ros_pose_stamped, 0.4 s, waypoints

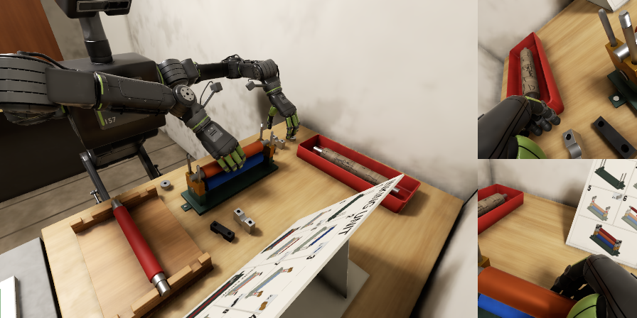R 455 176 910, 1 43 -90, 100 0 1, 31, tips 15 23 124, 21 70 126, 4 68 125, -13 66 121, -27 68 109. L 404 444 885, -1 0 -100, -100 -7 1, 74, tips 15 -2 124, 21 -91 125, 4 -91 125, -13 -92 122, -27 -92 108. Base. Camera 867 -193 1321, -59 55 -60, 67 75 3
right_pose: {position: {x: 0.4552, y: 0.1759, z: 0.9102}, orientation: {x: -0.689, y: -0.691, z: -0.158, w: 0.150}}
right_gripper: {position: 0.0310}
right_thumb: {thumb_x: 0.0148, thumb_y: 0.0230, thumb_z: 0.1240}
right_index: {index_x: 0.0211, index_y: 0.0702, index_z: 0.1256}
right_middle: {middle_x: 0.0037, middle_y: 0.0679, middle_z: 0.1254}
right_ring: {ring_x: -0.0126, ring_y: 0.0660, ring_z: 0.1215}
right_little: {little_x: -0.0274, little_y: 0.0680, little_z: 0.1091}
left_pose: {position: {x: 0.4044, y: 0.4435, z: 0.8855}, orientation: {x: 0.730, y: -0.683, z: -0.005, w: 0.005}}
left_gripper: {position: 0.0744}
left_thumb: {thumb_x: 0.0150, thumb_y: -0.0019, thumb_z: 0.1244}
left_index: {index_x: 0.0213, index_y: -0.0913, index_z: 0.1255}
left_middle: {middle_x: 0.0036, middle_y: -0.0913, middle_z: 0.1253}
left_ring: {ring_x: -0.0129, ring_y: -0.0920, ring_z: 0.1218}
left_little: {little_x: -0.0273, little_y: -0.0922, little_z: 0.1081}
base: {forward: 0.0000, left: 0.0000, turn_left: 0.000}

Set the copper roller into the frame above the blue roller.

right_pose: {position: {x: 0.4554, y: 0.1764, z: 0.9144}, orientation: {x: -0.690, y: -0.691, z: -0.157, w: 0.148}}
right_gripper: {position: 0.0416}
right_thumb: {thumb_x: 0.0148, thumb_y: 0.0186, thumb_z: 0.1240}
right_index: {index_x: 0.0210, index_y: 0.0744, index_z: 0.1256}
right_middle: {middle_x: 0.0038, middle_y: 0.0745, middle_z: 0.1255}
right_ring: {ring_x: -0.0125, ring_y: 0.0745, ring_z: 0.1216}
right_little: {little_x: -0.0273, little_y: 0.0764, little_z: 0.1091}
left_pose: {position: {x: 0.4052, y: 0.4440, z: 0.8945}, orientation: {x: 0.730, y: -0.684, z: -0.005, w: 0.005}}
left_gripper: {position: 0.0748}
left_thumb: {thumb_x: 0.0149, thumb_y: -0.0022, thumb_z: 0.1244}
left_index: {index_x: 0.0212, index_y: -0.0907, index_z: 0.1254}
left_middle: {middle_x: 0.0036, middle_y: -0.0909, middle_z: 0.1253}
left_ring: {ring_x: -0.0128, ring_y: -0.0916, ring_z: 0.1218}
left_little: {little_x: -0.0277, little_y: -0.0932, little_z: 0.1081}
